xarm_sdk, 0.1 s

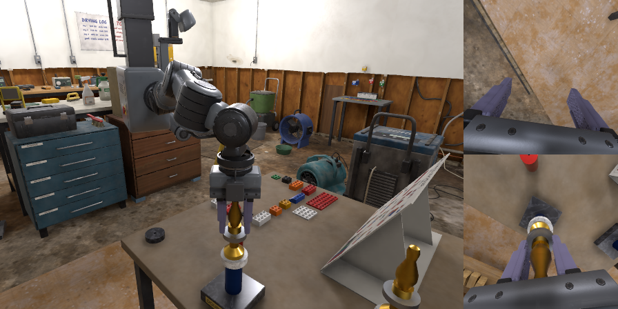R 4 -904 1001, 0 -2 -100, 88 -48 1, 39. L 608 203 724, 1 -1 -100, -71 -70 0, 94. Base. Camera -221 -1316 1323, 44 83 -34, 89 -46 1
right.set_servo_cartesian([4.5, -903.9, 1000.8, 179.5, 0.9, 61.2])
right.set_gripper_position(351)
left.set_servo_cartesian([607.5, 203.2, 724.0, -180.0, -0.5, -45.4])
left.set_gripper_position(850)
base.move(0.0, 0.0, 0.0)

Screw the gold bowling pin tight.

right.set_servo_cartesian([4.0, -901.2, 991.8, 180.0, -0.2, 61.1])
right.set_gripper_position(206)
left.set_servo_cartesian([607.1, 204.6, 724.3, -179.9, -0.5, -45.4])
base.move(0.0, -0.1, 0.0)
